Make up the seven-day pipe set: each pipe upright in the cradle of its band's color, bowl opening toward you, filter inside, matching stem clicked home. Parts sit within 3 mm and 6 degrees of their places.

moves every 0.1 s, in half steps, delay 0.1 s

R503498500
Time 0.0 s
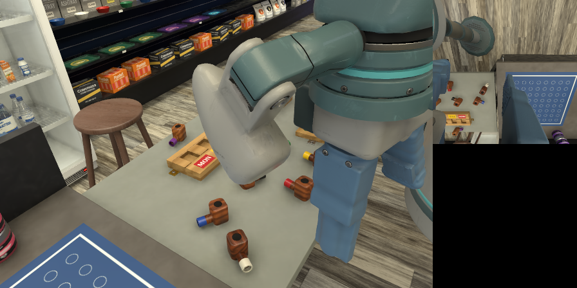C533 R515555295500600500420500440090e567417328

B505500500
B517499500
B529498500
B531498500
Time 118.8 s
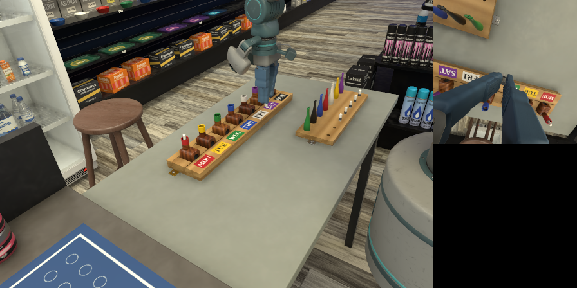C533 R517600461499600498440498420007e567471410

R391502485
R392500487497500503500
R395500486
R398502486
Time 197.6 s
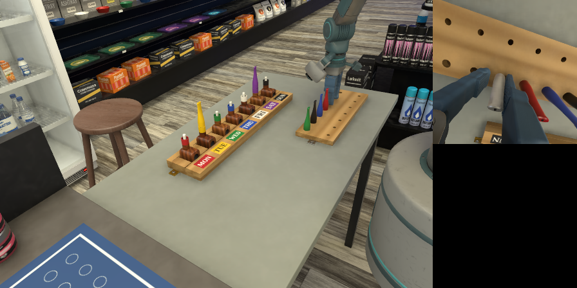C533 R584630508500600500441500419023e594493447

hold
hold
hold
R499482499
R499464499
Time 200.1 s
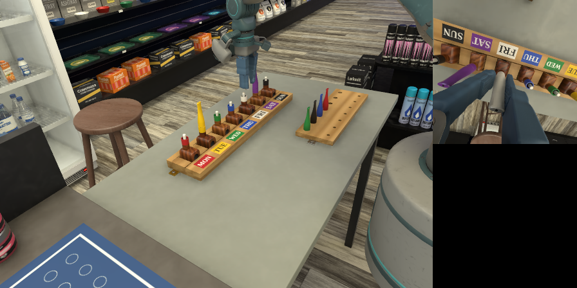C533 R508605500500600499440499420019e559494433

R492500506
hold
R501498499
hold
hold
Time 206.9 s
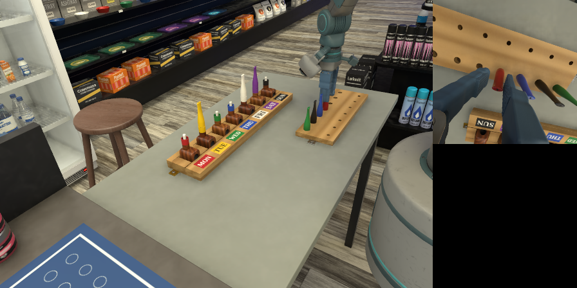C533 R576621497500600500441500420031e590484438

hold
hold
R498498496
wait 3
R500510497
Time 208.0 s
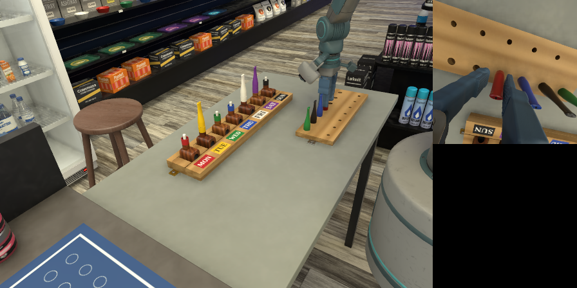C533 R576627497500600500441500420031e590486440

R501510499
hold
hold
R500498497500500500469
hold
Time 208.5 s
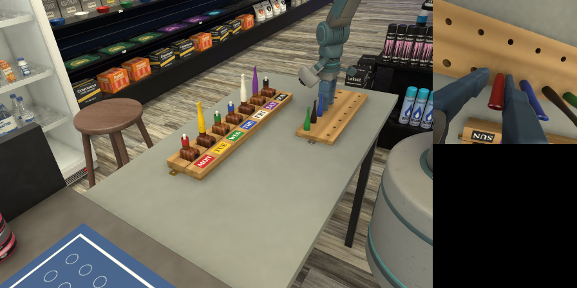C533 R576630497500600500441500420031e589489442

hold
hold
hold
hold
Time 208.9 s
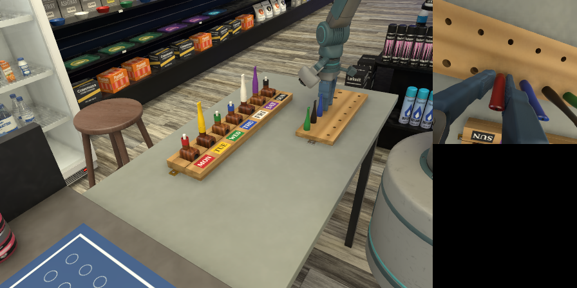C533 R576630497500600500441500420019e589489442

R500482497
R498462496
R497430494
R493406493
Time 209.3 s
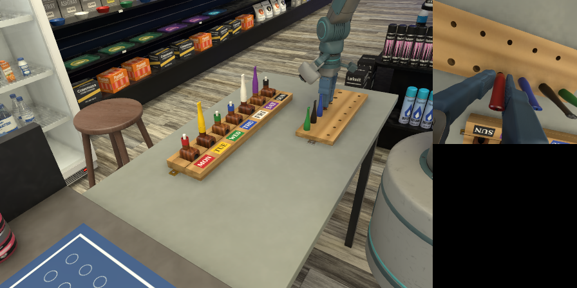C533 R576625497500600500441500420019e590487441

R483392489
R468394481
R448406468
R431422457
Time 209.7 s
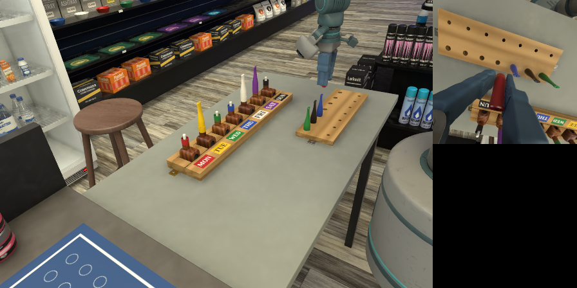C533 R571603494500600500441500420019e590475429

R416446449
R408468444
R402488441
R400498440
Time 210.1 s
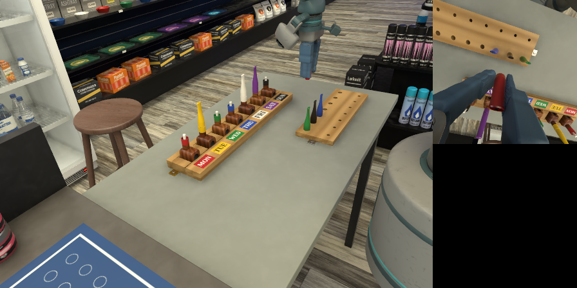C533 R553593484501600500441501420019e585469418

R402506441
R402510441
R402512441
R400510440
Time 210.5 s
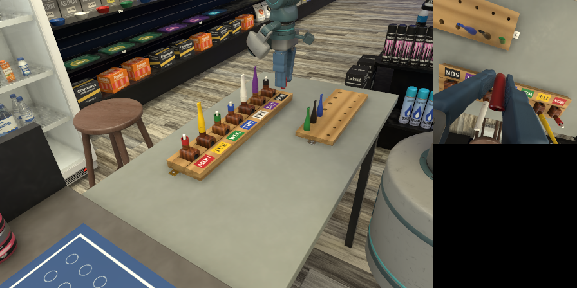C533 R532595472501600500441500420019e575469413

R402510441
R402510441
R402512441497500503500
R402510441
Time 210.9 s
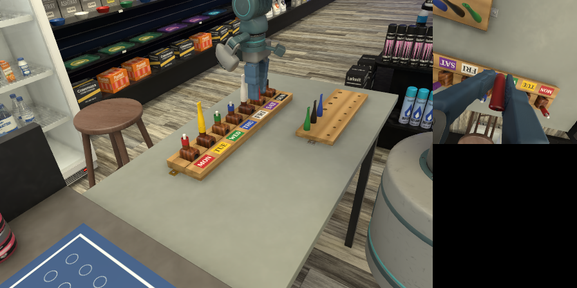C533 R510597459501600500441500420019e564472409

R403510442
R403510442
R405512441
R403510442
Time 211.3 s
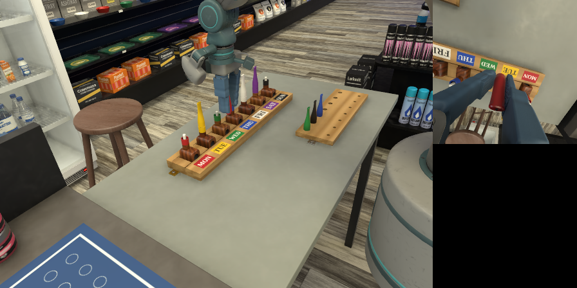C533 R489600447500600499440500420019e553477405

R402512449
R405514458
R419516476
R436514492
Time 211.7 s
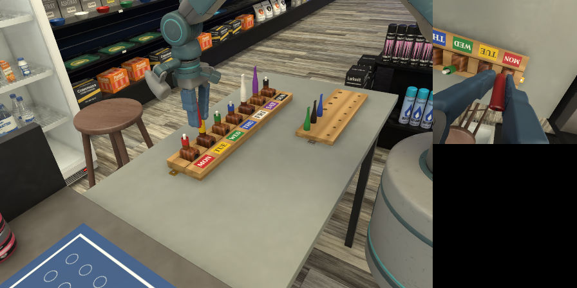C533 R468603437500600499441500420019e540485402

R458512504
R476508508
R492502506
hold
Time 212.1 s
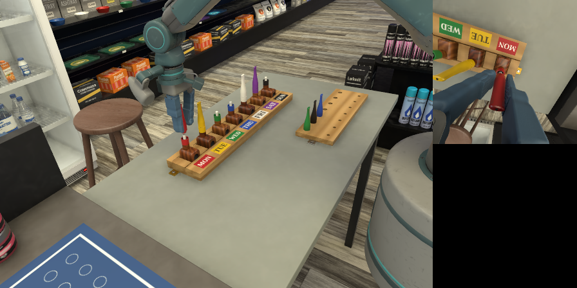C533 R459606437500600499440499420019e534492402

hold
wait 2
R504498501
R506498503
hold
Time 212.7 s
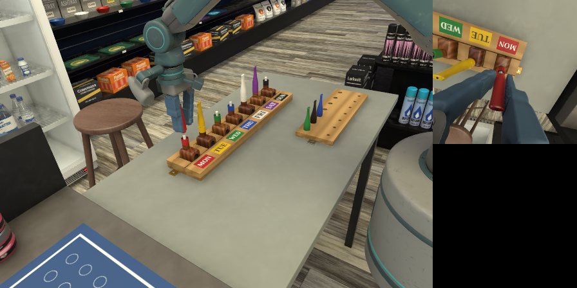C533 R459606438499600499440499420019e534493403

hold
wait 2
R503498497501500499500
R503502497
R503506497
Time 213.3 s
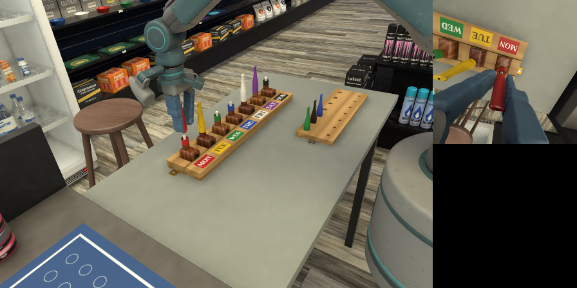C533 R460606438500600499440499420019e534493403

R503508500
R503510500
R503512500
R503514500
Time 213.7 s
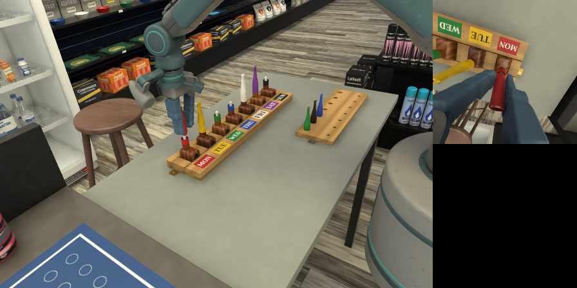C533 R460608438500600499440500420019e533494403

R503514500
R503514500
R503514500
R504512498
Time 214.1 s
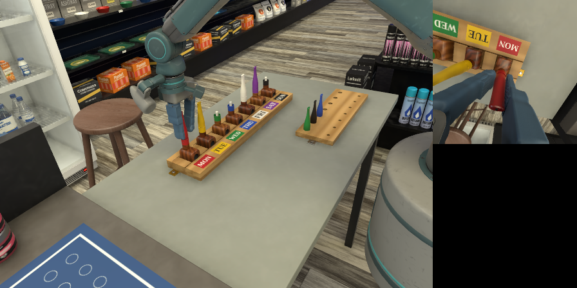C533 R459612438500600499440500420019e532496403

R504508498
R504506498
R504496498
R504488498
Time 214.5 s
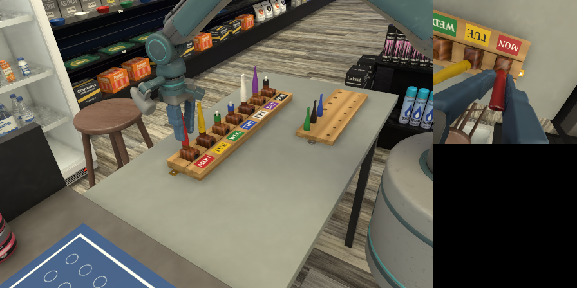C533 R459613438500600500440500420019e531496404

R503486500
hold
hold
R504496498
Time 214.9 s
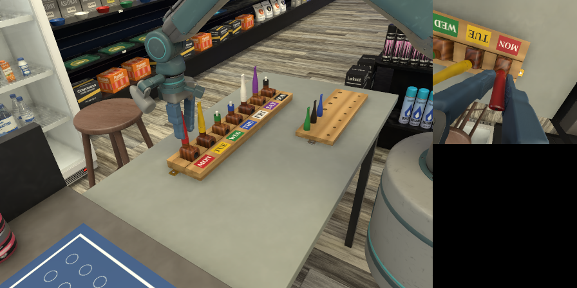C533 R459611438500600500440500420019e532495403

hold
hold
R503502500
R503506500500500500511
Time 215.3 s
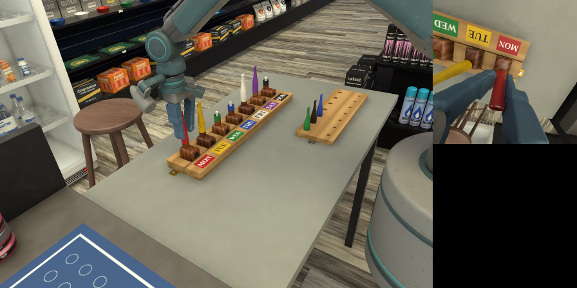C533 R459611438500600500441500420019e532495403

R501506499
hold
R503496497
R503502497
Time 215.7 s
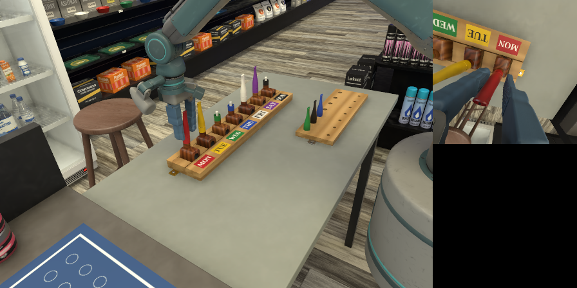C533 R459612438500600500441500420031e531496403

R501498499
hold
hold
hold
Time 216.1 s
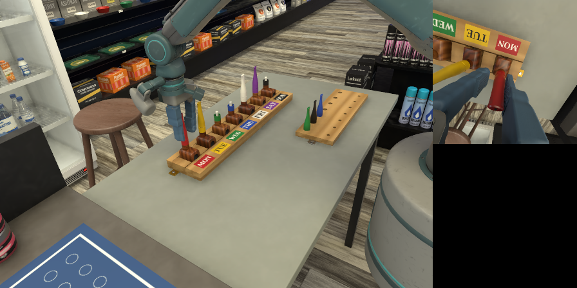C533 R459613437500600500441500420031e531496403

R514492491
R529486481
R554474471
R577468473
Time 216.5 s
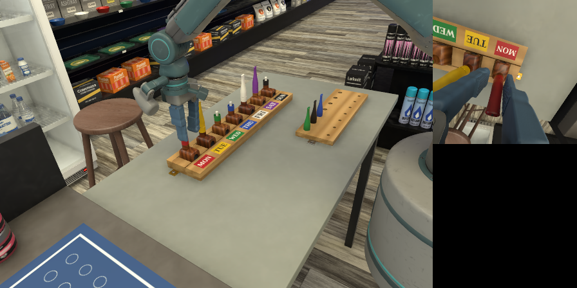C533 R463611435500600500441500420031e533493402

R592472504
R599480538
R601486556
R601486556
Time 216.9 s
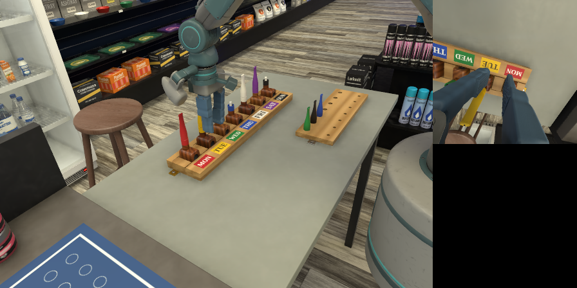C533 R482606438499600500441499420031e544481401

R599484555
R599484555
R599484555
R601484556
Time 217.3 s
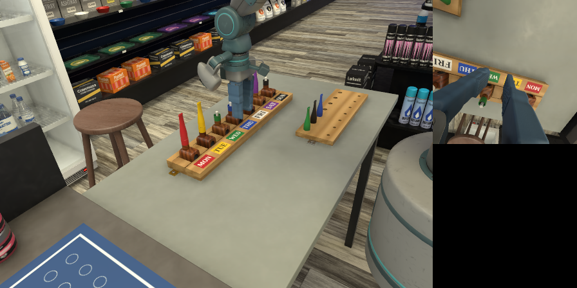C533 R503604449499600499441499420031e556475406

R599486558
R601486556
R598484556
R599484555
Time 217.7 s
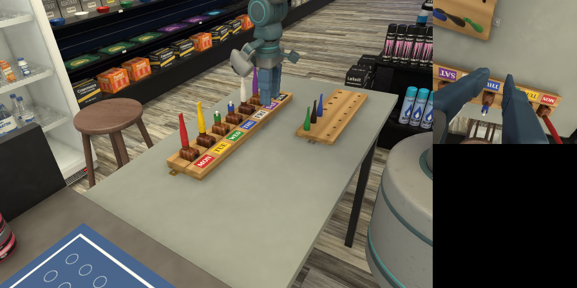C533 R524601461499600499441499420031e568471410

R599486555
R599486555
R598486556501500499500
R598488556
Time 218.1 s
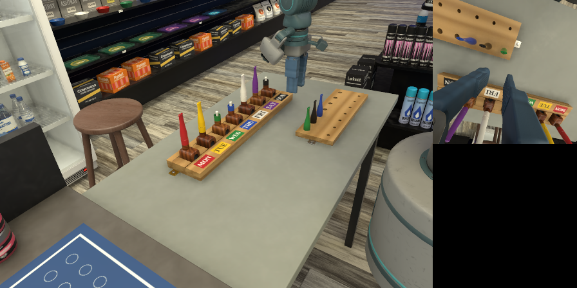C533 R545599473499600499441499420031e578468414

R595504556
R588526550
R566560537
R542582523
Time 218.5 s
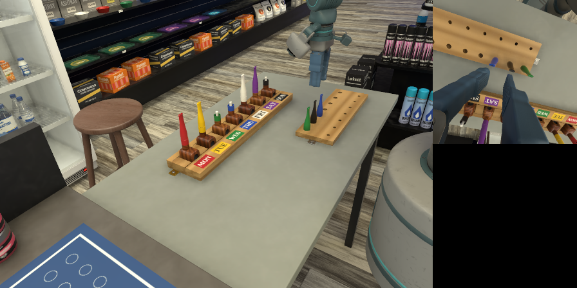C533 R565602484499600499441499420031e587470420

R517584511
R504568501
R500546497
R500528497503500500500
